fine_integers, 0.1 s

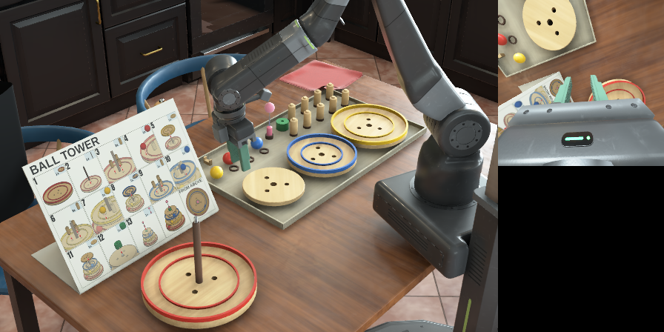R 283 423 191, -2 -15 -99, -100 -9 4, 36. Base. Camera -1066 1063 1152, 75 -37 -55, -44 -90 -1
28279,42332,19068,22232,-20307,1271,3598,0,0,0

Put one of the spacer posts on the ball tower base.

31895,38247,17999,21544,-20583,1745,3598,3,3,1
